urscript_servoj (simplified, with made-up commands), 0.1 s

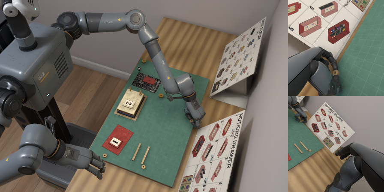R joints 5 75 28 119 -96 90 -169, 439 -302 305, -1 0 -100, 97 25 0, 96, tips 17 -13 122, 29 106 123, 6 107 125, -18 107 121. L joints 83 50 -108 76 87 -20 23, 717 178 16, 0 1 -100, -87 49 0, 5, tips 18 -30 107, 25 -59 108, 6 -44 72, -13 -40 64. Torso joints 643. Base. Camera 760 -568 1205, -22 55 -81, 93 38 0
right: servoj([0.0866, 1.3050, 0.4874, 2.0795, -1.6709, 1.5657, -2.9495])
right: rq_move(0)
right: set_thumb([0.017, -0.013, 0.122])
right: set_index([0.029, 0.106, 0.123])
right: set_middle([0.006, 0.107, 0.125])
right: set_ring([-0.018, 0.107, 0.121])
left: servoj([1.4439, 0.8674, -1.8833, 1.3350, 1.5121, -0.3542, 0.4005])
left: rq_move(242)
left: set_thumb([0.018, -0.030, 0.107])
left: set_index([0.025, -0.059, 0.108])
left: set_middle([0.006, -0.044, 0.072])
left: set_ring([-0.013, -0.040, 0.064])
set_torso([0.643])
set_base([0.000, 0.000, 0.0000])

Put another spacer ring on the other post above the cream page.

right: servoj([0.0878, 1.3058, 0.4856, 2.0787, -1.6709, 1.5651, -2.9493])
left: servoj([1.4434, 0.8659, -1.8824, 1.3326, 1.5143, -0.3544, 0.3979])
left: rq_move(255)
left: set_thumb([0.018, -0.034, 0.106])
left: set_index([0.025, -0.055, 0.107])
left: set_middle([0.006, -0.044, 0.070])
left: set_ring([-0.013, -0.040, 0.061])
set_base([0.000, 0.000, -0.0003])
